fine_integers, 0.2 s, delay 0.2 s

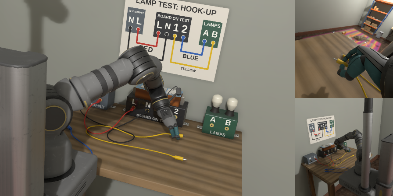R 465 -277 49, 19 -43 -88, -94 -35 -4, 2, tips 14 28 90, 16 48 91, 5 37 54. Base. Camera -638 -376 596, 92 19 -35, 25 -96 13
46517,-27728,4865,23138,-16290,6080,238,1440,2768,8963,1571,4800,9109,535,3733,5368,0,0,0

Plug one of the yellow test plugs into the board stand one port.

52171,-22816,7295,27705,-9770,7112,0,1549,3355,8763,1649,4285,8804,532,3734,5357,-9,-1,-1
